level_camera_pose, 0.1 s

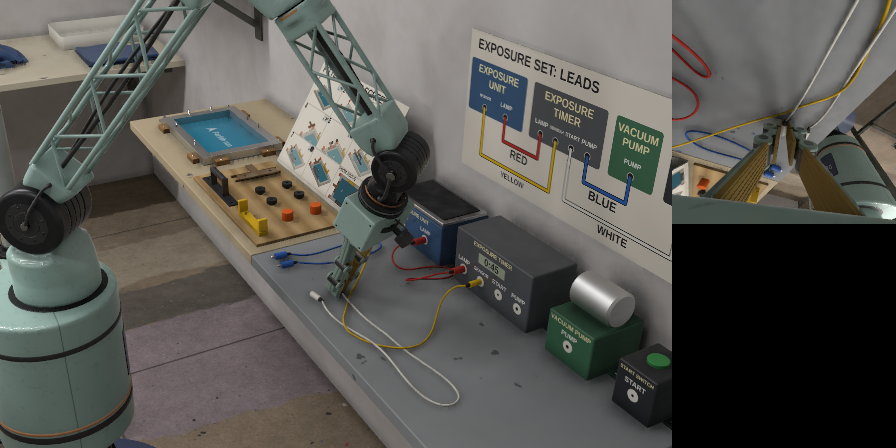R 10 859 1391, -31 91 28, -67 0 -74, 11. Base. Camera 886, 0 46 89, 100 0 0
R502715598469591528433500426011 B500500500

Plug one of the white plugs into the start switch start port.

R502714598469591528433500426000
